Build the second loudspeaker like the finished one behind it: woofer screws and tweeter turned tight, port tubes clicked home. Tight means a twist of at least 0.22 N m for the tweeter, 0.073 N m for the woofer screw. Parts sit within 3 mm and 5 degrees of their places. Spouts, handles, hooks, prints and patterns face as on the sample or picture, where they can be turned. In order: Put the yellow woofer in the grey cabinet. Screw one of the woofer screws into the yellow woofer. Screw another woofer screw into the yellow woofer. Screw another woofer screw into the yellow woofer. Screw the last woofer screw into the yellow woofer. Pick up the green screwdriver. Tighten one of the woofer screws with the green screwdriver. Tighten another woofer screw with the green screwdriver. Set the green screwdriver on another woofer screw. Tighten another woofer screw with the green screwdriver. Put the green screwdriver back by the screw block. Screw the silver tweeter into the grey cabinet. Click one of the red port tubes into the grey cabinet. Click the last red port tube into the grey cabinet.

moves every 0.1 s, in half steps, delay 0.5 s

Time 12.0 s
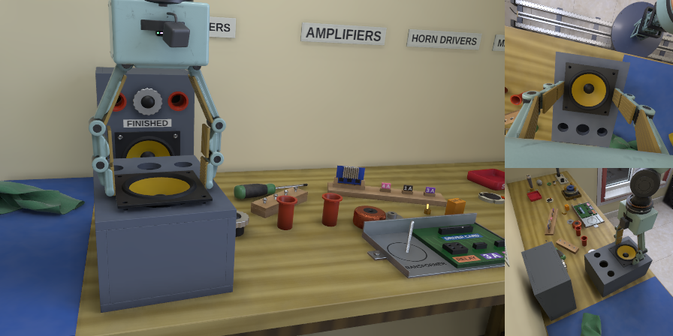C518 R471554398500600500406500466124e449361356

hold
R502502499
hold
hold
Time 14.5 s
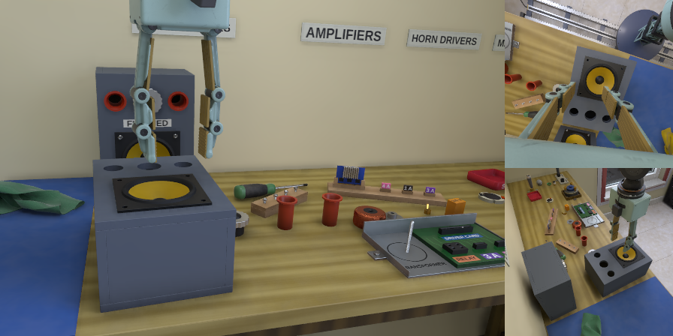C518 R478543409499600499410499456064e449359352

R570546600505484496500
R566550595505484496500
R552552575506486498500
R536556553506488498500
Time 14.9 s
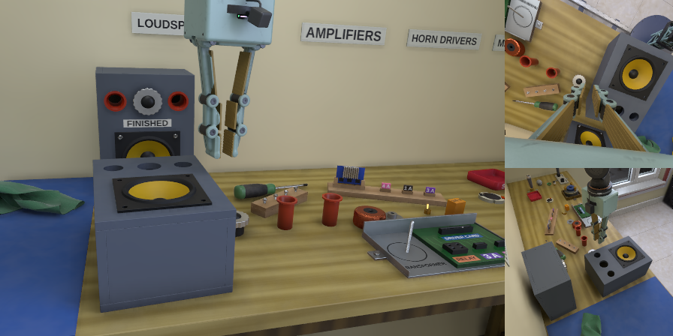C518 R493548430498600498417497445020e459372367

R518560527507490495500
R506562511507492495500
R501550502505494496500
R500534500
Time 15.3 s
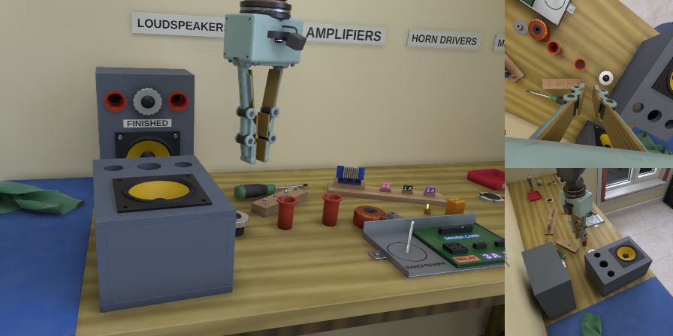C518 R508557451499600497424497435020e468389381

R498516501
hold
hold
hold
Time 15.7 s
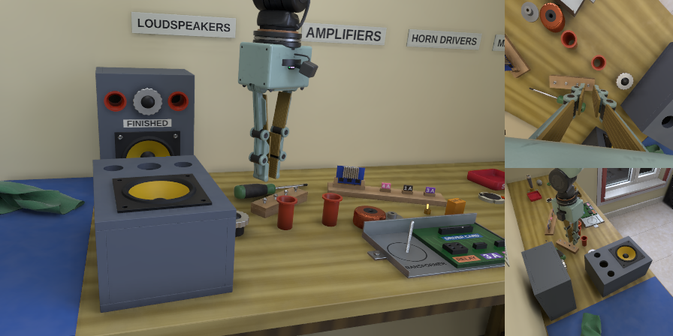C518 R513569459499600499429498429020e473400388

hold
hold
R500498500
R501496502
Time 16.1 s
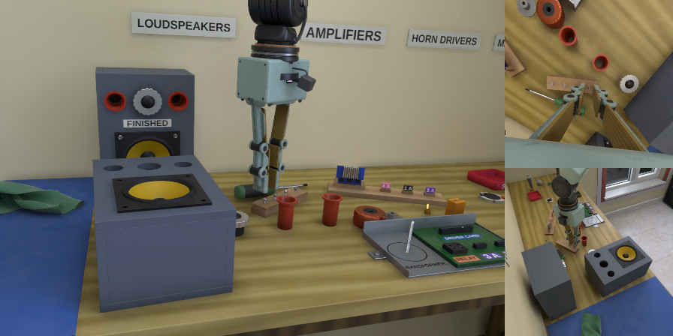C518 R513573459500600500430500429020e473402390

hold
R500500500
hold
hold
hold
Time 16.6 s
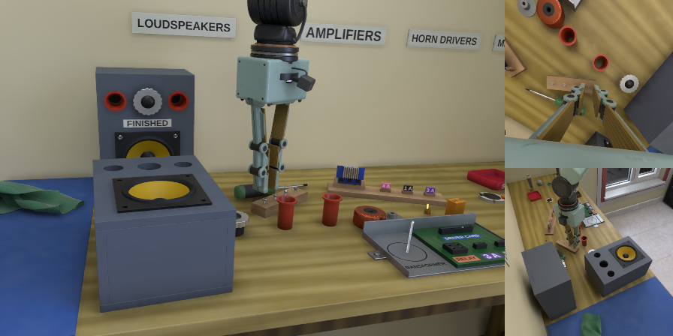C518 R513573459500600500430500429020e473401389

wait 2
R500510500
R500520500
R500526500
R500526500
R500522500
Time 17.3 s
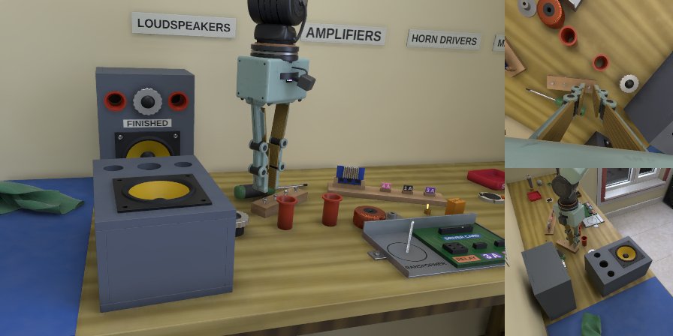C518 R513573459500600500430500429020e473401389

R500516500
R500506500
R500502500
R500502500500500500487
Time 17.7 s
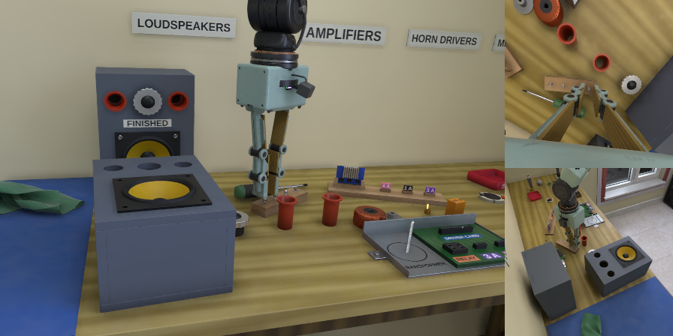C518 R513577459500600500430500429020e474404391

hold
R500500500
hold
hold
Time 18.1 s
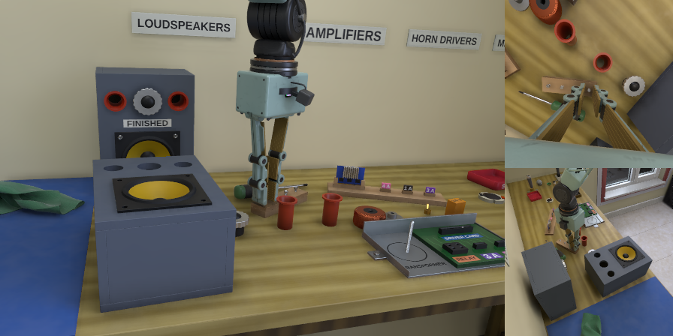C518 R513580459500600500430500429020e475406392

R500500500500500500497
hold
hold
R500490500
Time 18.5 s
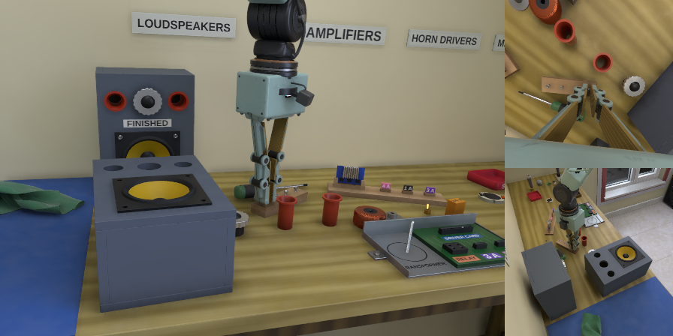C518 R513580459500600500430500429008e475406392

R500478500
R500466500500498500500
R499460498500494500500
R492456488500492500500
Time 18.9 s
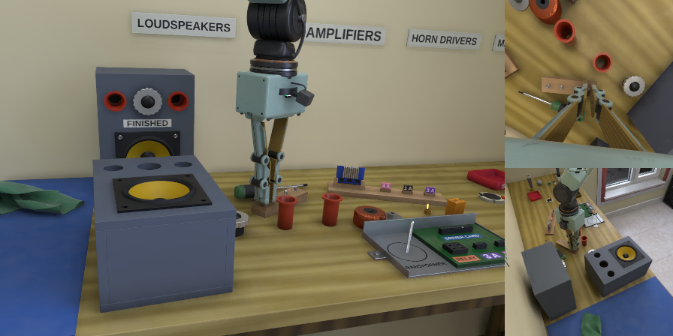C518 R513580459500600500430500429007e475406392

R480450473500490500500
R462442452498484501500
R446438432498482501500
R438436420498480501500
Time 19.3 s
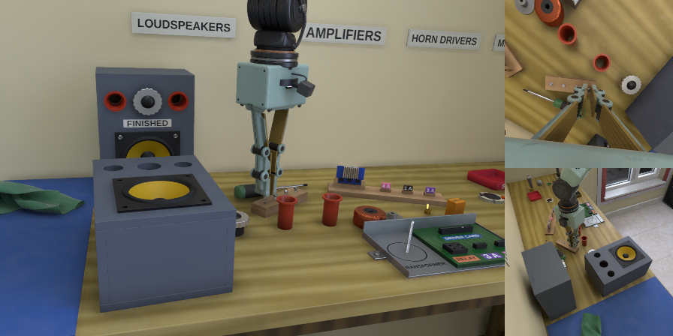C518 R513575459500600500431500428007e474403390

R435436413499480503500
R432438412497480503500
R432440412494480502500
R434446415494478502500
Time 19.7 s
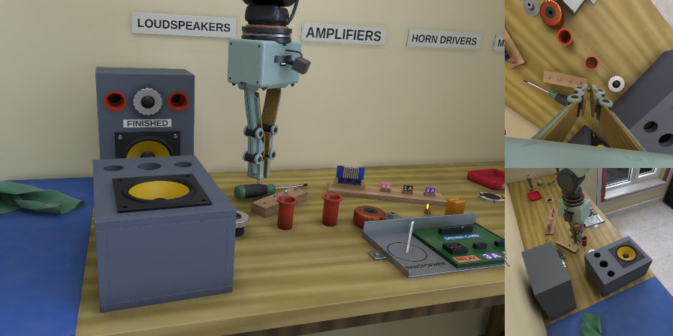C518 R507564451501600501438501421007e469393384

R438452420495480504500
R451466435495484504500
R464484451495486504500
R477510472495488504500
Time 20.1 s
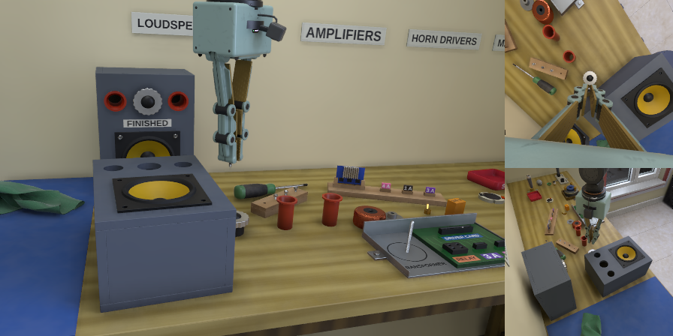C518 R493550433501600502450503413007e459374369

R489528487494492502500
R497534497496496501500
R500528500497498503500
hold
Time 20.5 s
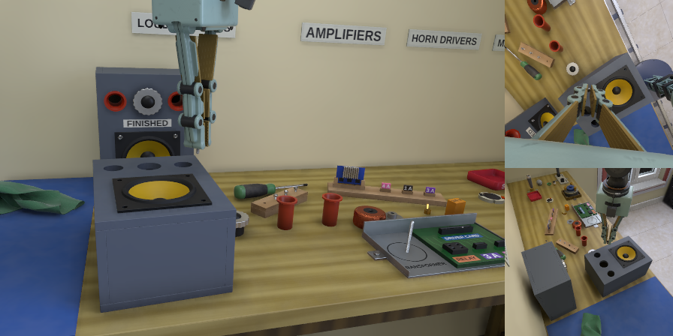C518 R481541418501600502463503407007e450361356

R500506500500500500500
R499500498
hold
hold
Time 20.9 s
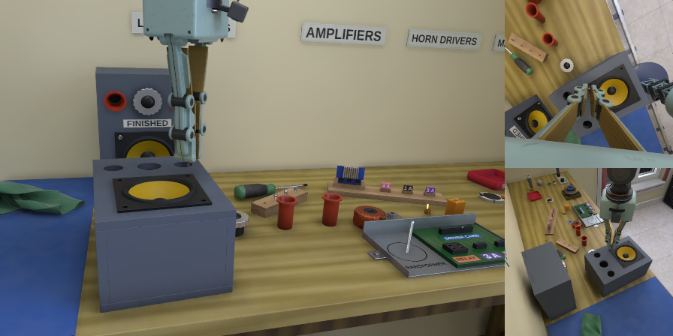C518 R479546415500600500468500405007e450362357

hold
hold
hold
R499504498
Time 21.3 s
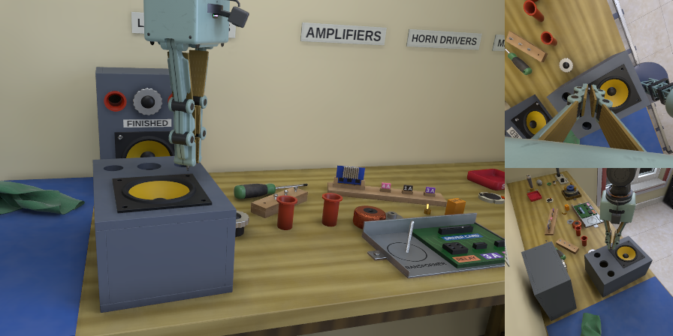C518 R479547415500600500468500405007e450363358

R499508498
R500512500
R500512500
R500512500
R500510500
hold
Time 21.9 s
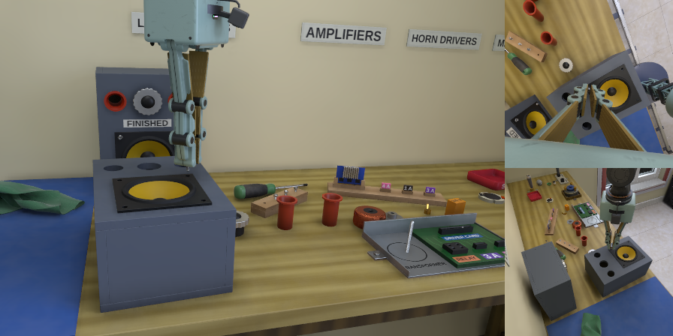C518 R479548415500600500468500405007e451363359

hold
hold
R500504500
R500508500
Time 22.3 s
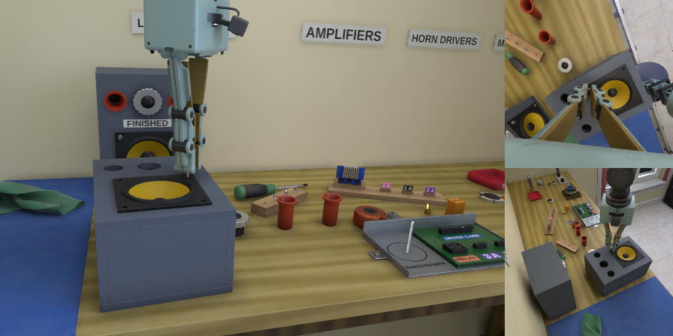C518 R479551415500600500468500405007e451365360

R500508500
R500506500500502500500
R500504500500518500500
R500502500500540500500
R500500500500560500500
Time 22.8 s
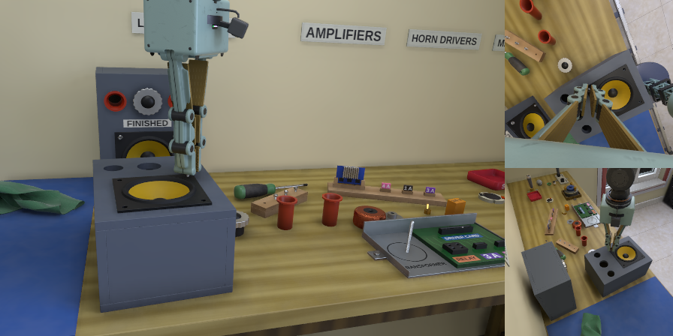C518 R479551415500600500468500405007e452365361

R500500500500574500500
R500500500500570500500
R500500500500558500500
R500500500500536500500
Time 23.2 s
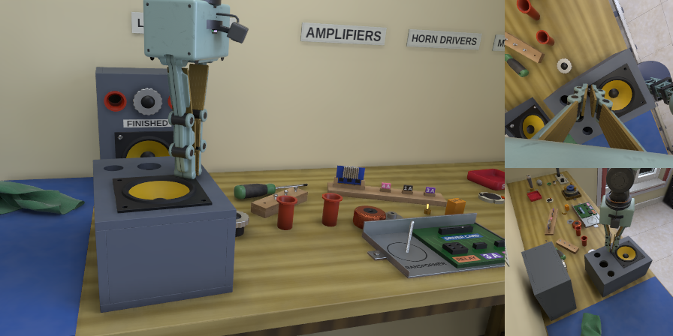C518 R479553415500600500463500407007e452366362

hold
hold
R500500500500500500506
hold
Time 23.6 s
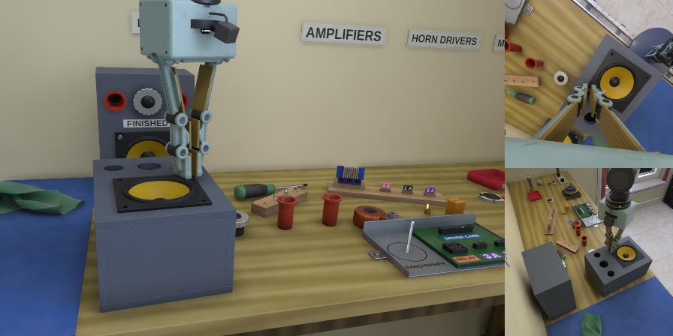C518 R479553415500600500424500435007e452366362

hold
hold
hold
R508500493
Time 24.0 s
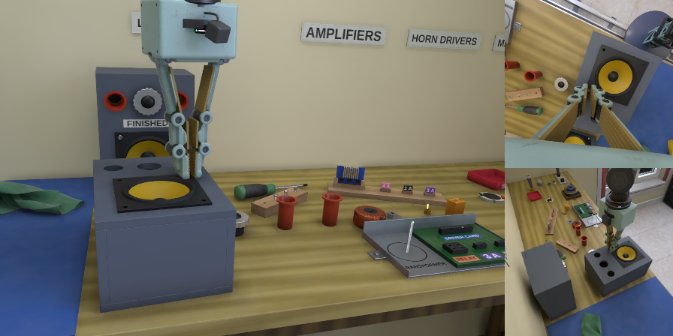C518 R479553415500600500414500448007e452366362

R516500486
R513500493
R498500511
R488500526
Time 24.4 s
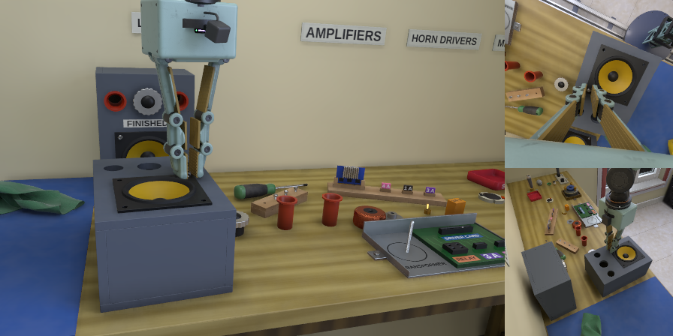C518 R479553415500600500414500448014e452366362

R484500533
R484500521500500500500
R485500505
R492500490
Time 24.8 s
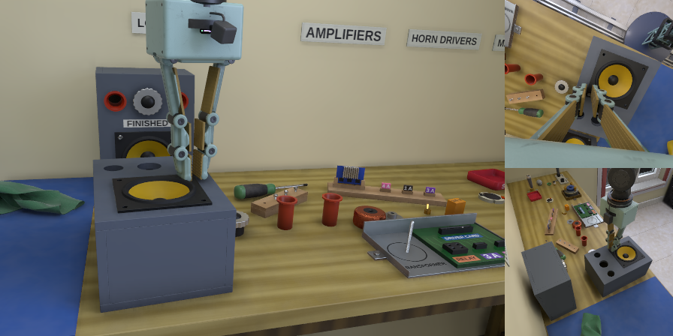C518 R481553413500600500414500448014e454366361

R505500479
R513500472
R515500469
R515500482
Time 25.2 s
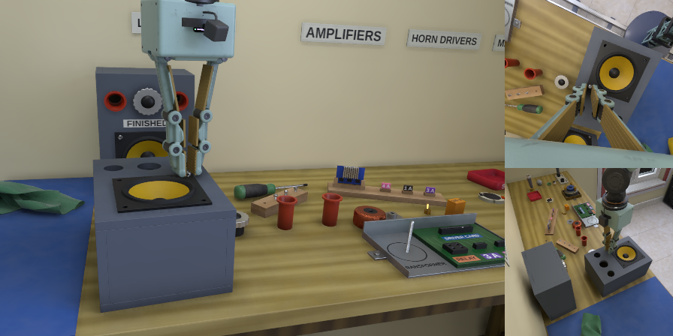C518 R478553418500600499414499448014e451367363

R515500495
R507500513
R493500522
R487500528
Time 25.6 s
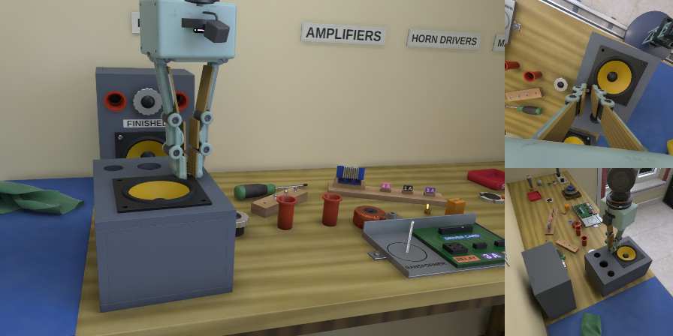C518 R479552414500600500415500448014e452366361

R485500531
R490494519502500499500
R496488501
R507488491
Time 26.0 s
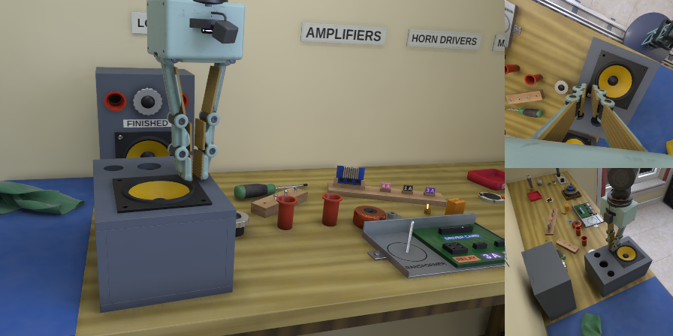C518 R481552413499600500414499448014e454366361

R516496490
R513504495
R508506497
R502506499
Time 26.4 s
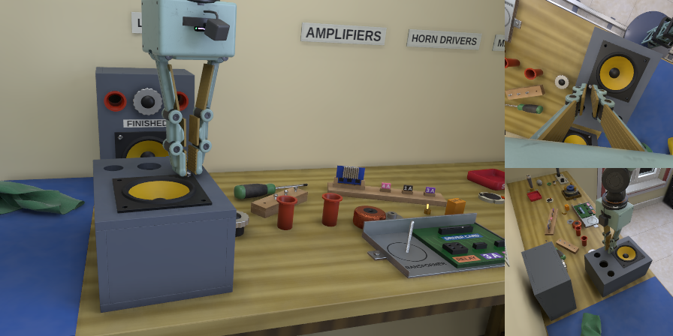C518 R478552418500600499415499448014e451367363

R500506500
R500508500
hold
hold
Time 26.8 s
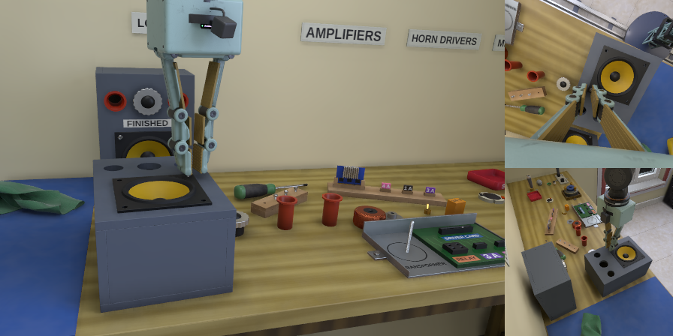C518 R481551416500600500415500448014e453366361

R500500500
R497496499
R492496496
R489500493
R492508496
R497510499
R500510500
R500508500
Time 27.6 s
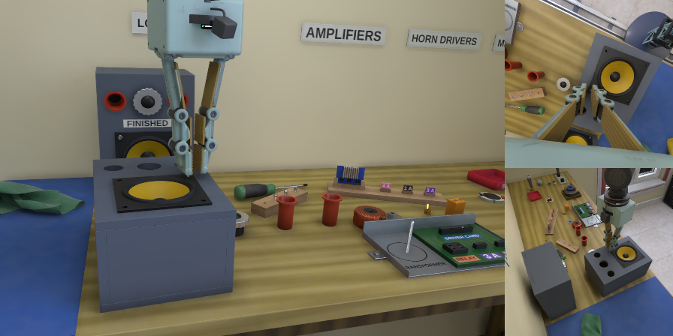C518 R481551416500600500415500448014e453366361

hold
hold
R500500500
R500496500
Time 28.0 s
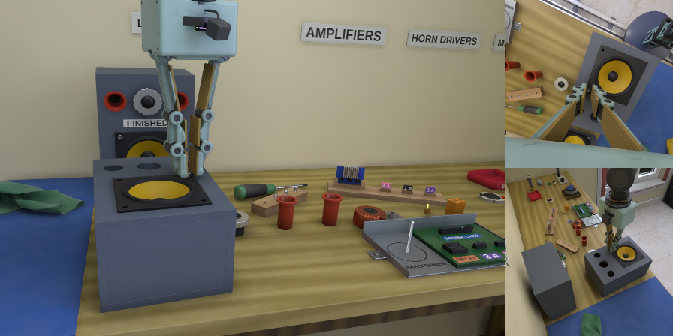C518 R479552415500600500415500448014e452366361

R500498500
hold
hold
R500500500500500500494
hold
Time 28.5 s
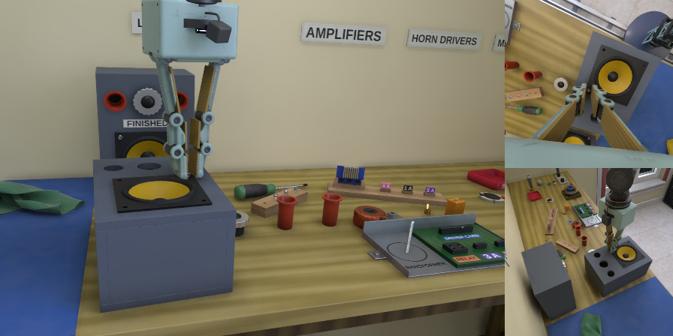C518 R479553415500600500415500448014e452366362

hold
hold
R500500500500510500500
R500500500500530500500
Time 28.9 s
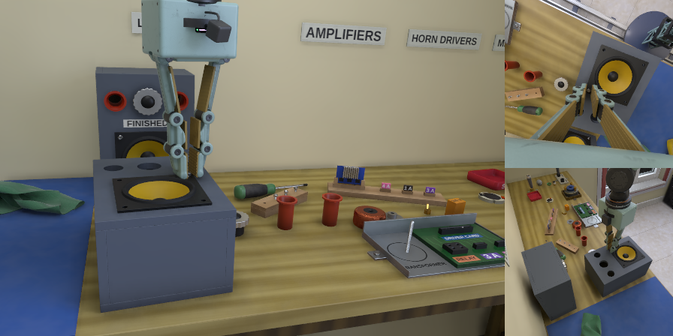C518 R479552415500600500415500448014e452366362

R500500500500550500500
R500500500500568500496
R500500500500580500500
R500500500500582500500
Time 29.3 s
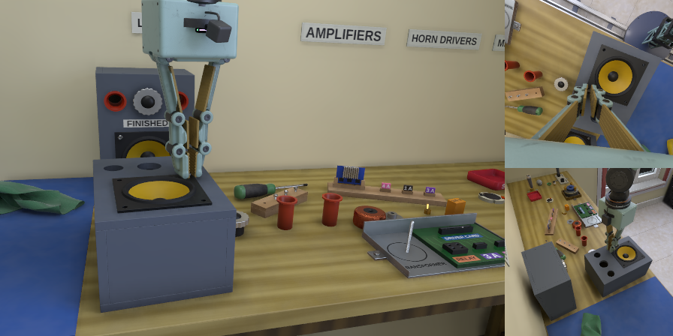C518 R479552415500600500414500449008e452366362

R500500500500582500508
R500500500500582500500
R500500500500582500500
R500500500500582500500
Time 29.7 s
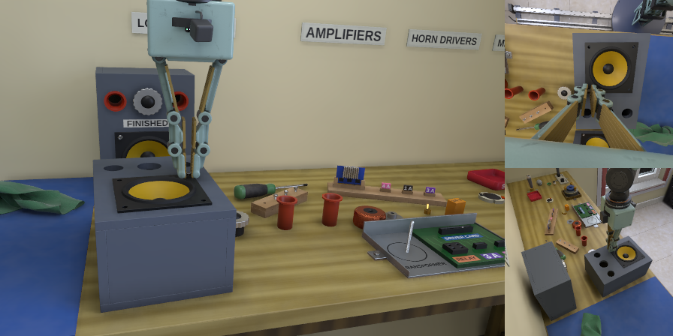C518 R479552415500600500401500487008e452366362

R500500500500582500500
R500500500500582500500
R500500500500582500500
R500500500500582500500
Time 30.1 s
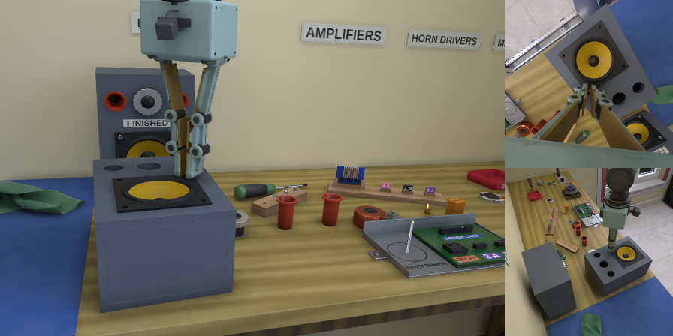C518 R479552415500600500412500547008e452366362

R500500500501582502500
R500500500500582500500
R500500500500582500500
R500500500499582498500
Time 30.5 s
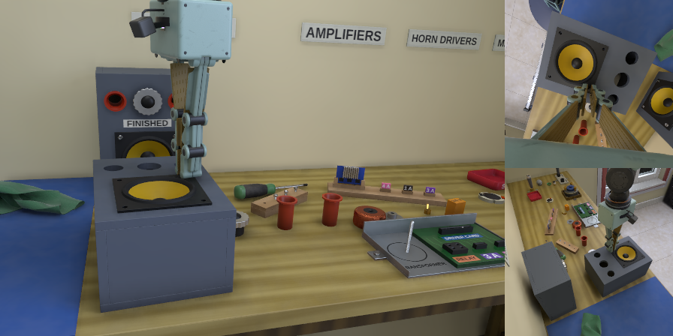C518 R479552415500600500455500589008e452366362

R500500500503582501500
R500500500501582502500
R500500500500582500500
R500500500497582499500
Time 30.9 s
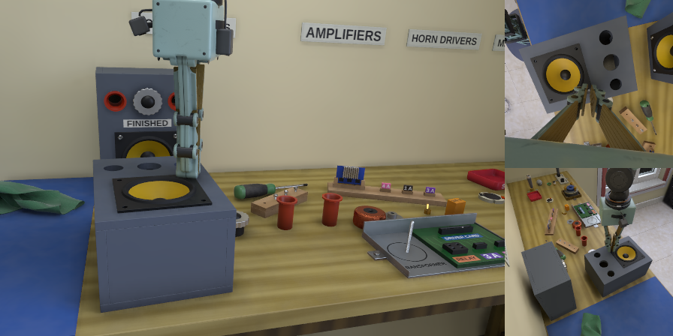C518 R479552415500600500515500599008e452366362

R500500500499580498500
R500500500503582501500
R500500500503582501500
R500500500500574500500
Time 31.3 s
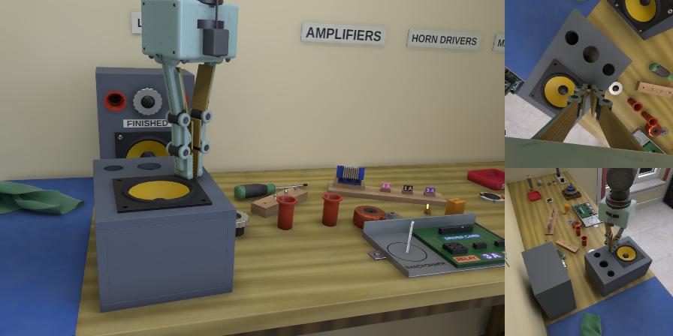C518 R479553415499600500569501572008e453366362

R500500500497560499500
R500500500498540501510
R500500500503518501506
hold
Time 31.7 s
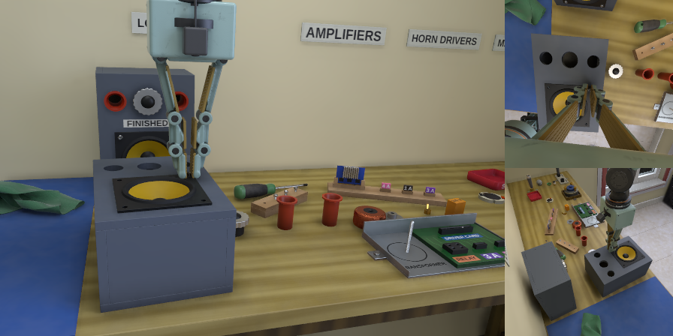C518 R479553415500600501598500519008e452366362

hold
hold
hold
R500500500500480500500
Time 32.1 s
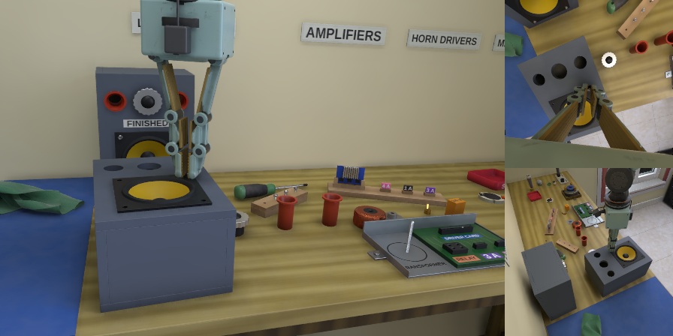C518 R479552415500600499598500481008e452366362

R500500500500460500500
R500500500500438500500
R500500500500424500500
R500500500500418500500
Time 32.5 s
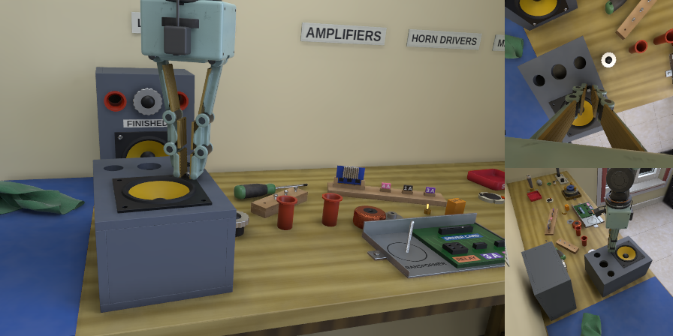C518 R479553415500600500598500480014e452366362

R500500500500418500500
R500500500500418500500
R500500500500418500500
R500500500500416500500
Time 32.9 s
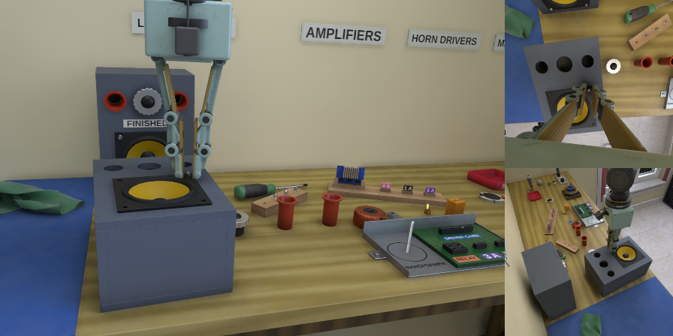C518 R479553415500600500599500515014e452366362

R500500500500416500500
R500500500500418500500
R500500500500418500500
R500500500500418500500
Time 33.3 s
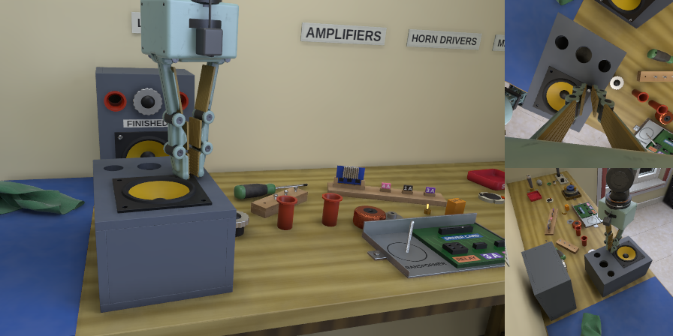C518 R479553415500600500572500569014e452366362

R500500500500418500500
R500500500500416500500
R500500500500416500500
R500500500500418500500
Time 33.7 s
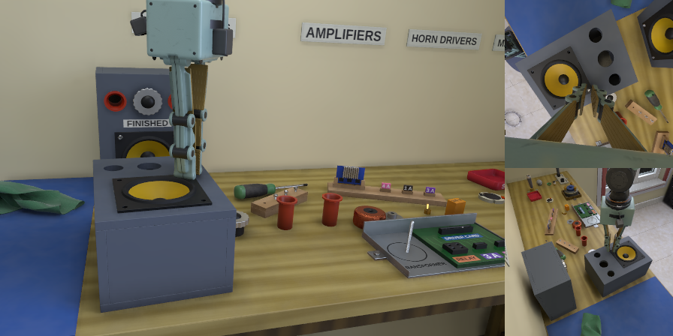C518 R479552415500600500518500598014e452366362

R500500500500418500500
R500500500500416500500
R500500500500416500500
R500500500500418500500
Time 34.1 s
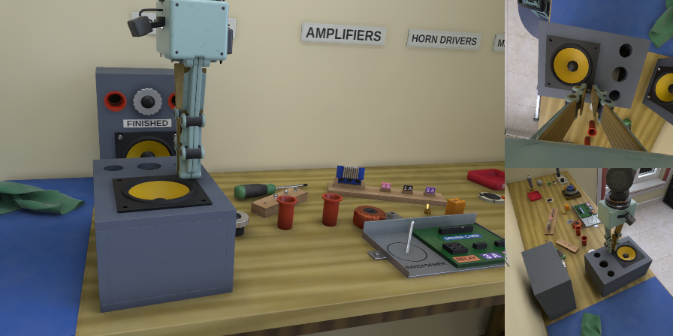C518 R479552415500600500457500590014e452366362

R500500500500418500500
R500500500500418500500
R500500500500418500500
R500500500500416500500
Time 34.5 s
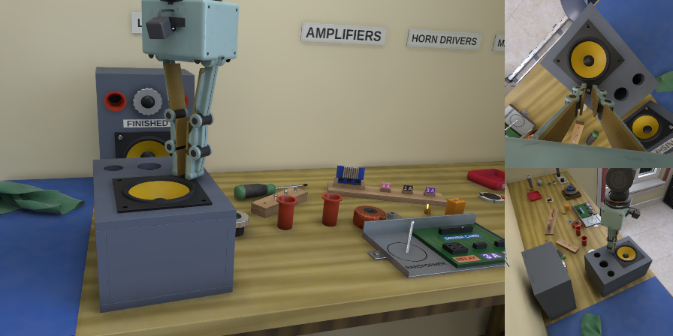C518 R479552415500600500413500549014e452366362

R500500500500416500500
R500500500500418500500
R500500500502418499500
R500500500500418500500
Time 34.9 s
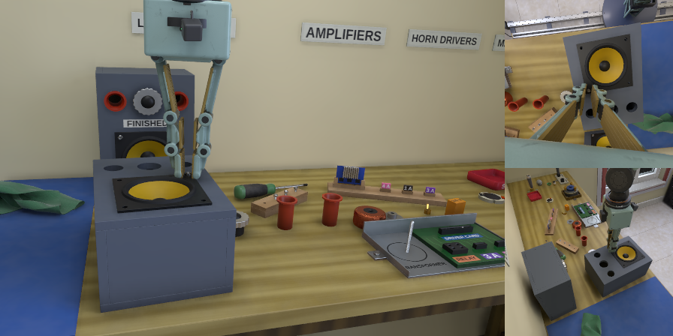C518 R479552415500600500401500489014e452366362

R500500500500416500500
R501500502500416500500
R500500500500418500500
R500500500500418500500
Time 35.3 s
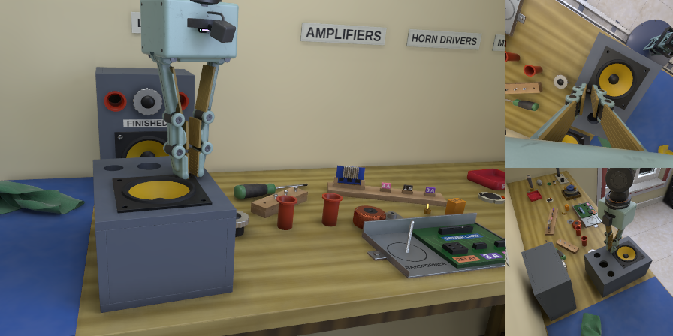C518 R479552415500600500425500434014e452366362

R500500500500418500500
R499500498500416500500
R500500500500416500500
R500500500500418500500
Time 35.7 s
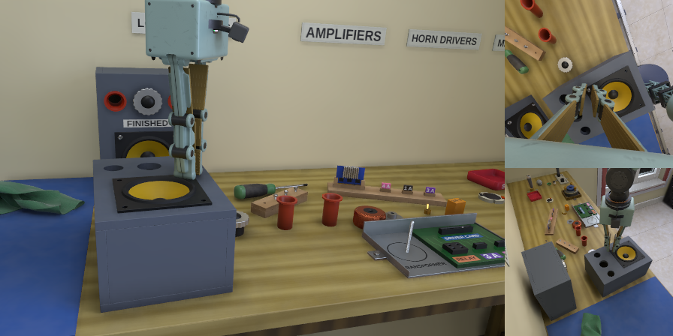C518 R479552415500600500478500402014e452366362

R500500500500430500500
R500500500500446500500
R500500500500468500500
hold
